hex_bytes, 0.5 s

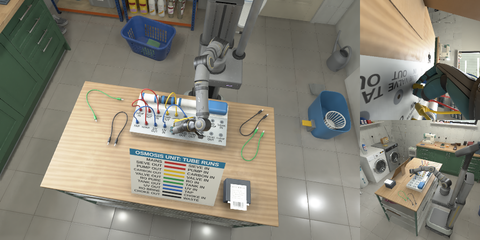R -6 1134 526, -23 79 56, -93 -1 -38, 3, tips 10 31 104, 13 54 106, 6 38 53. Base. Camera 1191, 2 89 45, 100 -2 0

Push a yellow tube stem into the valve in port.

800800800800800800BF581175A8047F48A07FB8007F2840800800800
